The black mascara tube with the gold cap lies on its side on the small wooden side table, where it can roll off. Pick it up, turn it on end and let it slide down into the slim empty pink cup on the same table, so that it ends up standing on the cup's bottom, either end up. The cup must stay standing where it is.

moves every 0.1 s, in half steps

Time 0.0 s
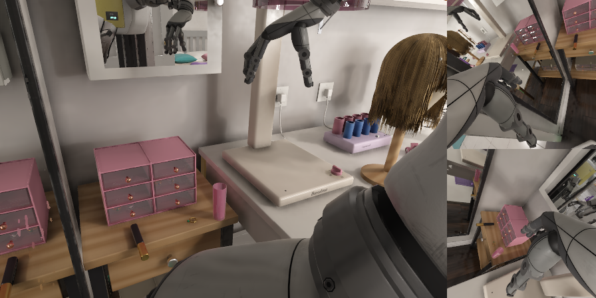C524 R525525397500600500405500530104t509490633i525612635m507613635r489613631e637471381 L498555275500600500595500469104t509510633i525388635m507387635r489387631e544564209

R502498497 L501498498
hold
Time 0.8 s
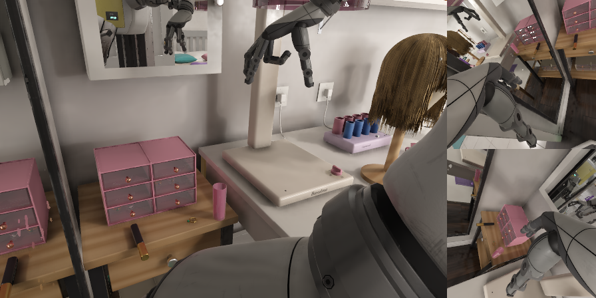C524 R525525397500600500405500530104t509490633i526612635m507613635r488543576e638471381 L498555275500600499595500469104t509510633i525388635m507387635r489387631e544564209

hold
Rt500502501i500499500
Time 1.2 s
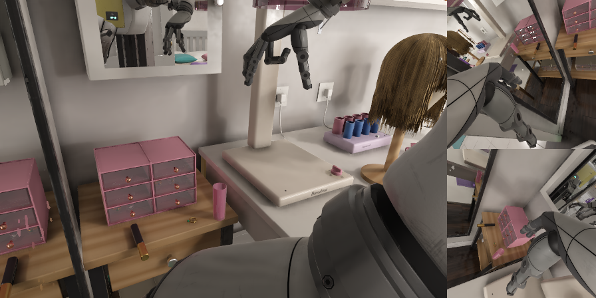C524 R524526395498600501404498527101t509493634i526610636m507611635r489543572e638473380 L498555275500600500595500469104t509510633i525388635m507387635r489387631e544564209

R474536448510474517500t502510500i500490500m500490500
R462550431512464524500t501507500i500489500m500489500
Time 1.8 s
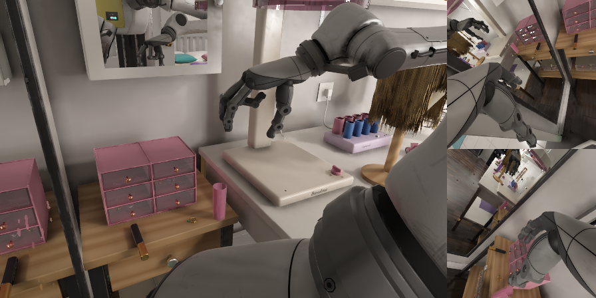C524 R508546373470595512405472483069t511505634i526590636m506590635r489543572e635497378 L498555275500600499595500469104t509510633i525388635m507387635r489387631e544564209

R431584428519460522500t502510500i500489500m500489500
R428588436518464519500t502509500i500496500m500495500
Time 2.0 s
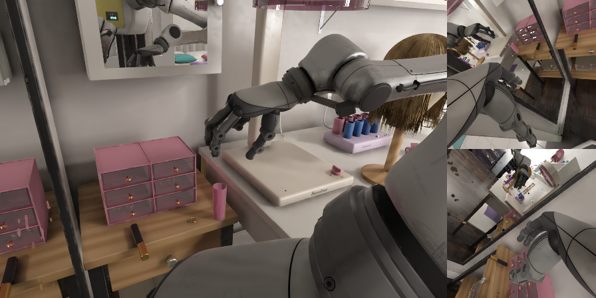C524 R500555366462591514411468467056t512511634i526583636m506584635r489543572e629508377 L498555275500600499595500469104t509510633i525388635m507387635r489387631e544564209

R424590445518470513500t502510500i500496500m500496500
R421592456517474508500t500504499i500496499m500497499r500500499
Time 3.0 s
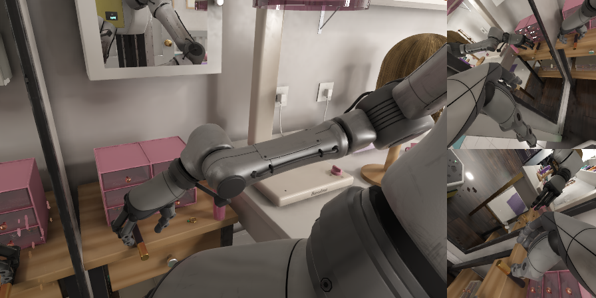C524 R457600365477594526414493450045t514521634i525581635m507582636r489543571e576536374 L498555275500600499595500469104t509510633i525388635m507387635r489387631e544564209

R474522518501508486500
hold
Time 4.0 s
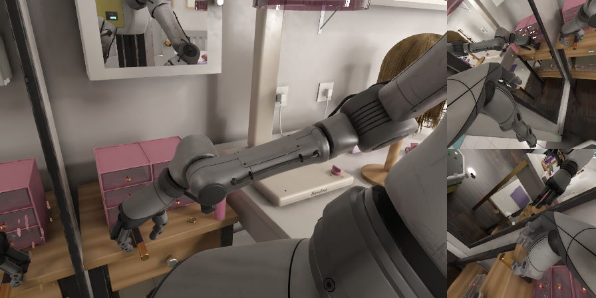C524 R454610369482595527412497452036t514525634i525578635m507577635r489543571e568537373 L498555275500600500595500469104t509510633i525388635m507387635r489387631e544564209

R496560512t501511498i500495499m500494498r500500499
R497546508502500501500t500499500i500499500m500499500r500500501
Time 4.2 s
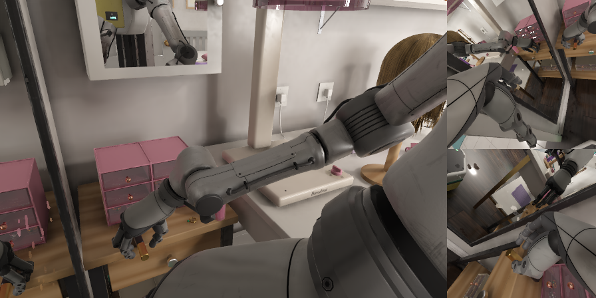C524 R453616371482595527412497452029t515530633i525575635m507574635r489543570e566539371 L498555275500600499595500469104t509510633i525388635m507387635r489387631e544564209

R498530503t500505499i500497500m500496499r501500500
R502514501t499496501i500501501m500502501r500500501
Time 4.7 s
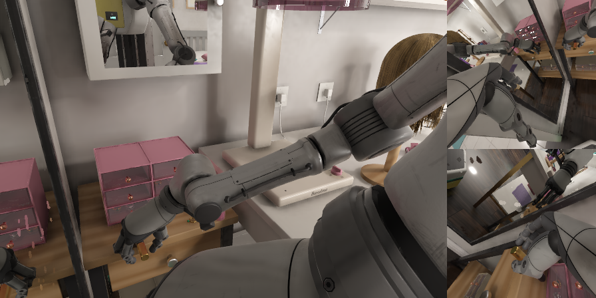C524 R453619371482594528412497452032t515527634i525575636m507575635r489543571e565540369 L498555275500600499595500469104t509510633i525388635m507387635r489387631e544564209

hold
Rt500499500
R502496497
R501494496
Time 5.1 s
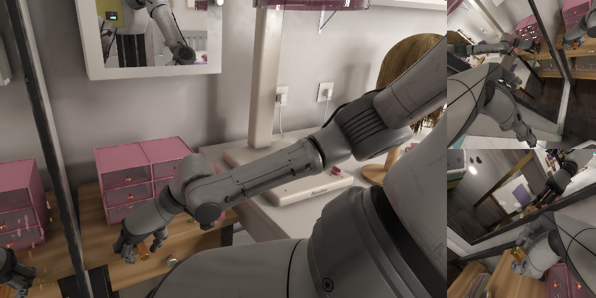C524 R453619371482594528412497452033t515526634i525575636m507575635r489543571e565540369 L498555275500600499595500469104t509510633i525388635m507387635r489387631e544564209

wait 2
Ri500499500
Rt500503500i500495500m500496500
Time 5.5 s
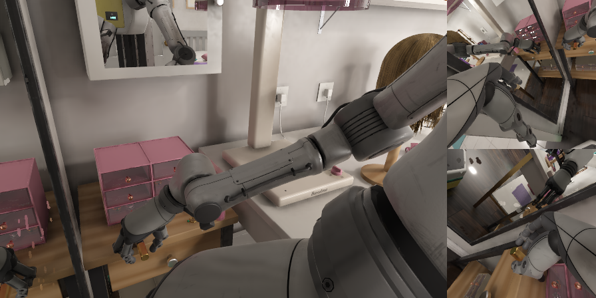C524 R453619371482594528412497452033t515526634i525575636m507575635r489543571e565540369 L498555275500600499595500469104t509510633i525388635m507387635r489387631e544564209

R502498497t501504500i500494500m500495500
Ri500494500m500495500
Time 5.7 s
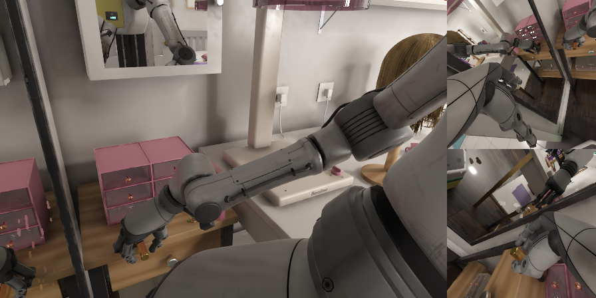C524 R453619371482594528412497452028t515528634i525571636m507572635r489543571e565540369 L498555275500600499595500469104t509510633i525388635m507387635r489387631e544564209

Rt501504500i500494500m500495500
Ri500494500m500495500
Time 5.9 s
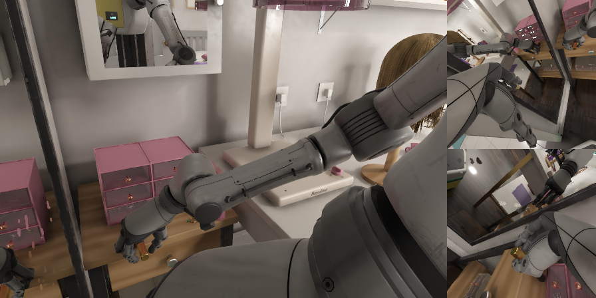C524 R453619371482594528412497452023t515530634i525568636m507570635r489543571e565540369 L498555275500600499595500469104t509510633i525388635m507387635r489387631e544564209

Rt500503501i500494500m500495500
Rt500503501i500494500m500495500
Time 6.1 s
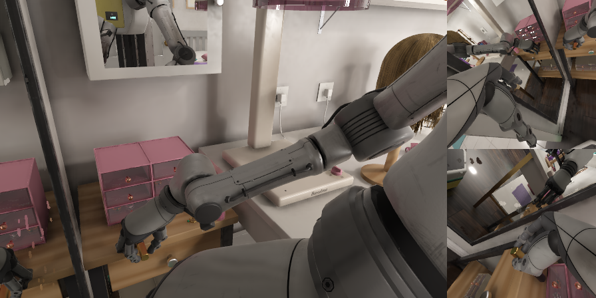C524 R453619371482594528412497452017t515532634i525564636m507566635r489543571e565540369 L498555275500600500595500469104t509510633i525388635m507387635r489387631e544564209

Rt501504500i500494500m500495500
Rt500500499i500499500m500495500
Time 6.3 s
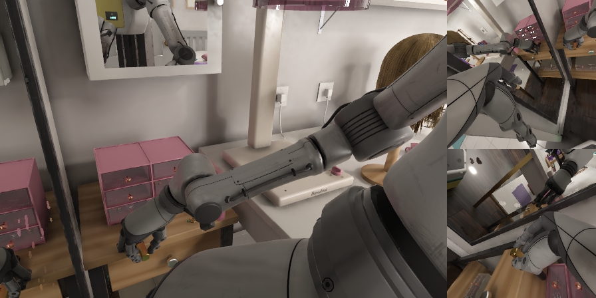C524 R453619371482594528412497452015t515532635i526562636m507563636r489543571e565540369 L498555275500600499595500469104t509510633i525388635m507387635r489387631e544564209

Rt500500499i500500499m500495500
Rt501507499i499495498m500499499
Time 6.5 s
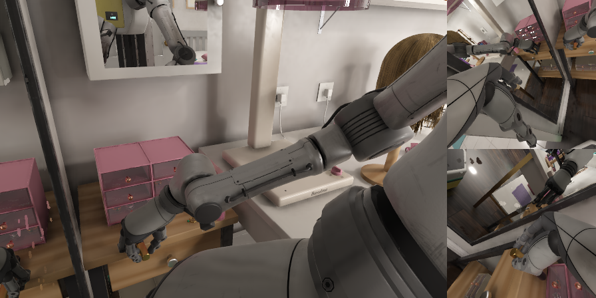C524 R453619371482594528412497452015t515531634i526562636m507561636r489543571e565540369 L498555275500600499595500469104t509510633i525388635m507387635r489387631e544564209

Rt502514497i499492498m500498498r500500498
Rt502520495i498490497m500495497r500500497
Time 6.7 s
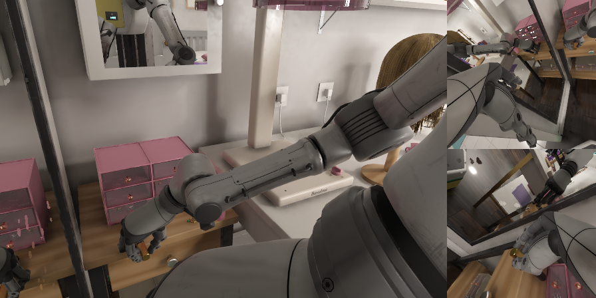C524 R453619371482594528412497452013t516532635i526561636m507562635r489543571e565540369 L498555275500600499595500469104t509510633i525388635m507387635r489387631e544564209

Rt502519494i498489496m500493496
R498488499496504502500t502518495r500500497
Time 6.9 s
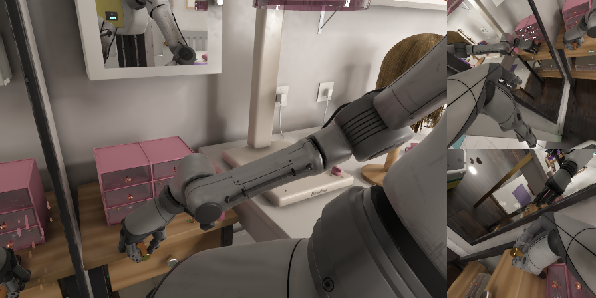C524 R453619371482594528412497452011t516534635i526561636m507561635r489543569e565540369 L498555275500600499595500469104t509510633i525388635m507387635r489387631e544564209

R494472498488510506500t502518494m499494497r500500497
R488450499477520510500t502518495r500500497
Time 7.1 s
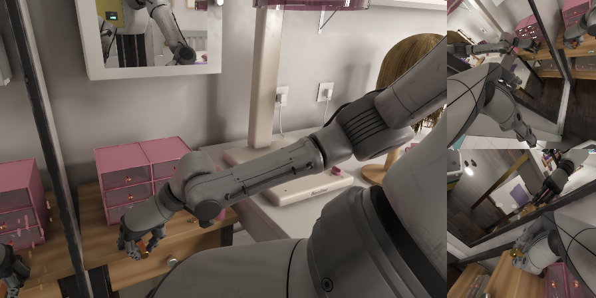C524 R453616371481595524411493455011t516533635i526560636m507561634r489543567e566540369 L498555275500600499595500469104t509510633i525388635m507387635r489387631e544564209

R484430498468528513500t502518495r500501497
R486420502464534515500t502518495r500501497
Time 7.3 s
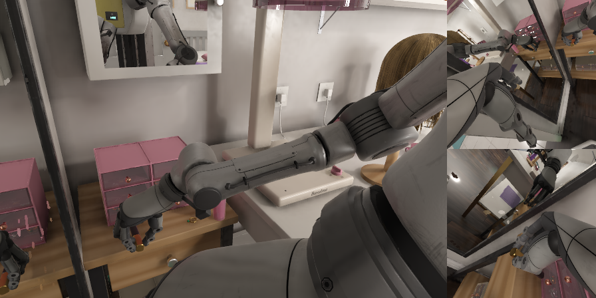C524 R451609371478596515407484466011t516533635i526560636m506561634r489544565e568540369 L498555275500600499595500469104t509510633i525388635m507387635r489387631e544564209

R490418507462536517500t502519494m500495498r500501497
R500420513460536517500t502519494r500501497
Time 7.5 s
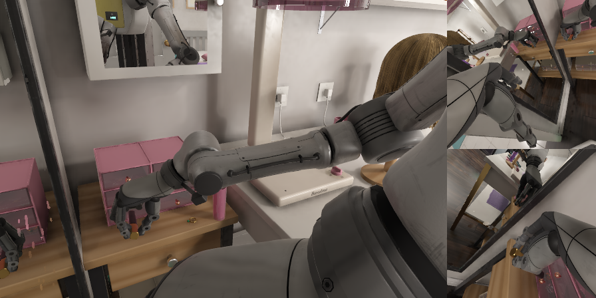C524 R449601371474596504405475482011t516533635i526560636m506561634r489544563e572542368 L498555275500600499595500469104t509510633i525388635m507387635r489387631e544564209

R508422519460536517500t502518494
R519428524462534517500t502518494r500501498
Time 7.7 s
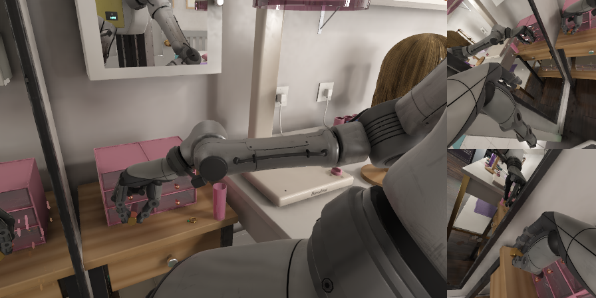C524 R450592373468594493405468499011t516534635i527560636m507561635r489545562e576543367 L498555275500600499595500469104t509510633i525388635m507387635r489387631e544564209

R528432529462534517500t502518495r500501499
R539436534461536518500t502518495r500501499
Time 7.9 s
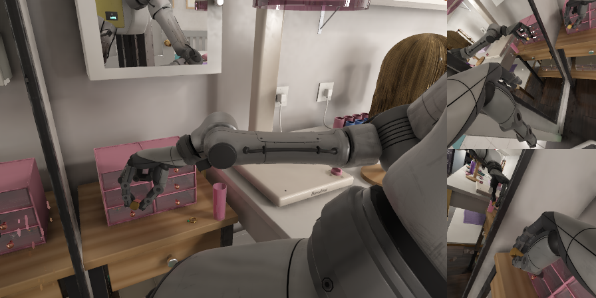C524 R452585376461591485408463516011t516534635i527560636m507561635r489546561e581545364 L498555275500600499595500469104t509510633i525388635m507387635r489387631e544564209

R551440538461536518500t502518494
R560446543462536517500t502518494
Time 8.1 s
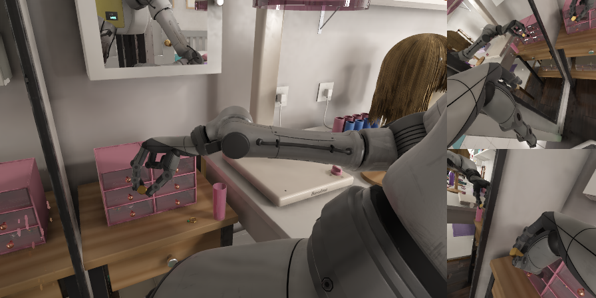C524 R457578380452585477414461533011t516534635i527560636m507561635r489546560e588547361 L498555275500600499595500469104t509510633i525388635m507387635r489387631e544564209

R570452547462536517500t502518494
R577460550462536517500t502518494
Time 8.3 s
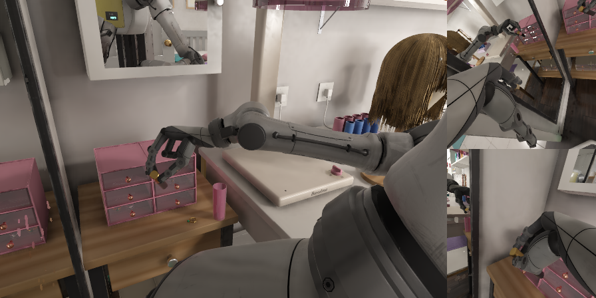C524 R464572385444578473422462550011t516534635i527560636m507561635r489546560e594549356 L498555275500600500595500469104t509510633i525388635m507387635r489387631e544564209

R583468552461536516500t502518494i497489496
R586474552460536517500t502518494
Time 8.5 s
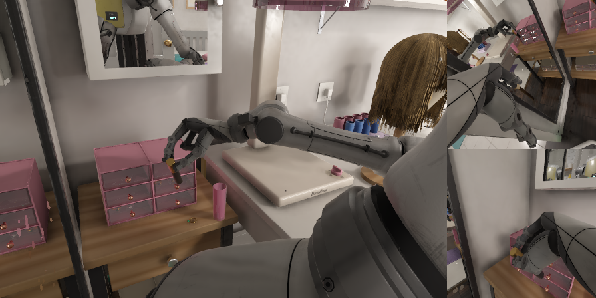C524 R472569391435570470432466565011t516534635i526560636m507561635r489546560e601550351 L498555275500600500595500469104t509510633i525388635m507387635r489387631e544564209

R586480552461536518500t502518494e545516444
R583488552462536517500t502518494e534518441
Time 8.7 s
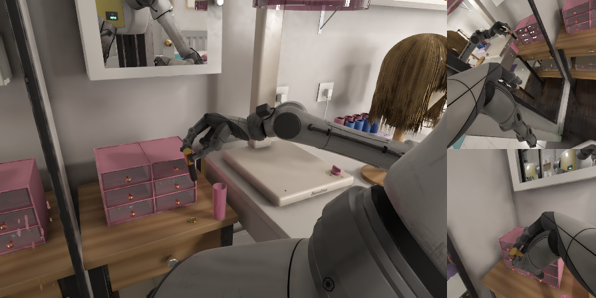C524 R481566397427561469444472578011t516534634i526561636m507561635r489546560e607552346 L498555275500600499595500469104t509510633i525388635m507387635r489387631e544564209

R580496550462536517500t502518494
R566502545464534515500t502518494
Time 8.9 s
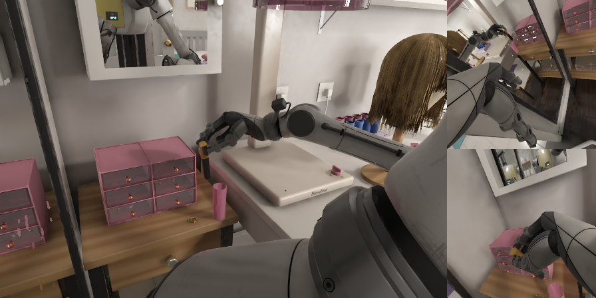C524 R490565403419552471457481588011t516534634i526561636m507561635r489546560e610553339 L498555275500600499595500469104t509510633i525388635m507387635r489387631e544564209

R552508537466530515500t502518494m500496498
R535510526473526512500t502518494
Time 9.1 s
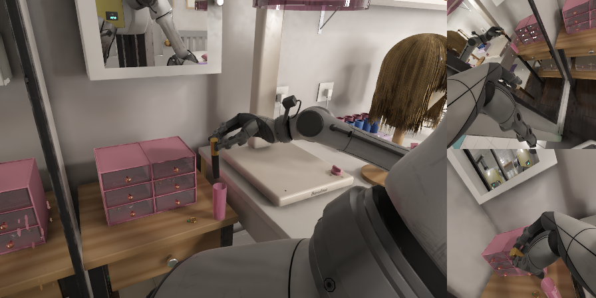C524 R495565407414543474468491594011t516534634i526561636m507561635r489546560e610555334 L498555275500600499595500469104t509510633i525388635m507387635r489387631e544564209

R520510517480520507500t502518494
R508506509488512503500t502518495
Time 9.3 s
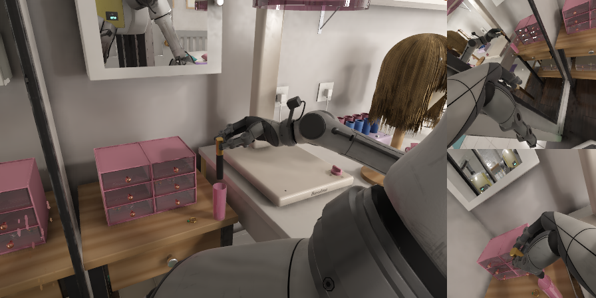C524 R498566410410538478475498597011t516534634i526561636m507561635r489546560e608557330 L498555275500600499595500469104t509510633i525388635m507387635r489387631e544564209

Rt502518495
Rt502518495
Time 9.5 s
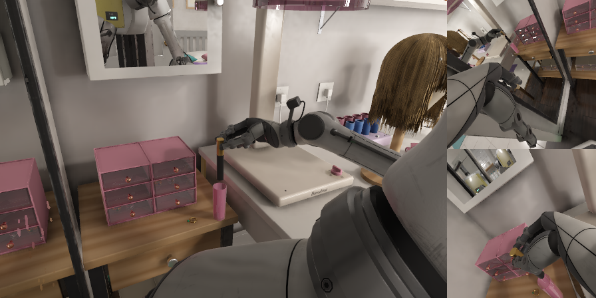C524 R498567410410537479477500597011t516534635i526561636m507561635r489546560e607558329 L498555275500600500595500469104t509510633i525388635m507387635r489387631e544564209

Rt502518495
Rt502518494
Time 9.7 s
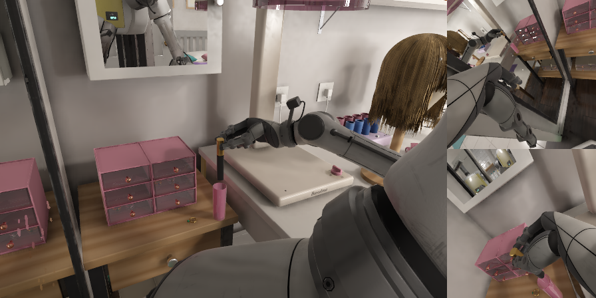C524 R498567410410538479477500597011t516534635i526561636m507561635r489546560e607558329 L498555275500600499595500469104t509510633i525388635m507387635r489387631e544564209

R502500497497500500500t502518494m499496499
R502506497492500504500t502518494
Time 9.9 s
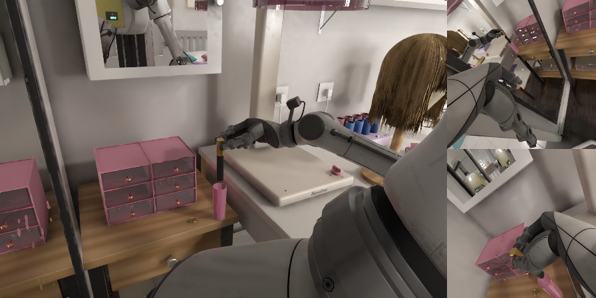C524 R498567410410537478477502597011t516534635i526561636m507561635r489546560e607558329 L498555275500600500595500469104t509510633i525388635m507387635r489387631e544564209

R504510498489500504500t502518495
R504514501490500503500t502518494
